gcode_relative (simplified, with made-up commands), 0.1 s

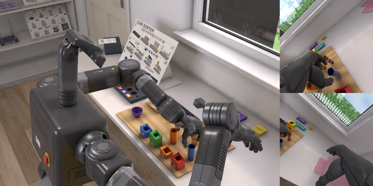R 419 -396 273, 0 0 -100, 100 0 0, 96, tips 15 -12 123, 21 106 124, 4 106 125, -13 107 122, -28 104 102. L 472 -142 101, 0 0 -100, -100 0 0, 30, tips 15 -16 125, 15 -78 125, 6 -44 74, -10 -40 66, -21 -39 60. Base. Camera -201 -881 985, 43 72 -55, 85 -53 -3

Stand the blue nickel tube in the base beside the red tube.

T2 G91 G1 X0.2 Y-0.1 Z-8.4 A0.0 B0.0 C0.0 S22.8
